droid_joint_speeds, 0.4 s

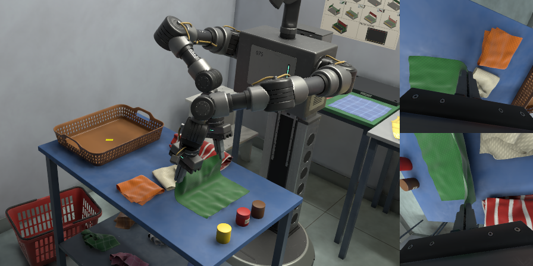R joints 108 4 -121 112 -38 0 16, 436 26 93, 1 32 -95, 0 -95 -32, 2. L joints 96 0 -113 52 -61 25 148, 661 32 93, 4 -25 -97, -1 -97 25, 2. Torso joints 703. Base. Camera 1591 918 947, -67 -58 -47, -68 73 7

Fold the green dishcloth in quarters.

[0.00, -0.05, -0.02, -0.04, -0.04, 0.03, 0.02, 1.00, 0.00, -0.04, -0.08, -0.03, 0.05, 0.05, 0.03, 1.00, -0.003, 0.000, 0.000, 0.000]
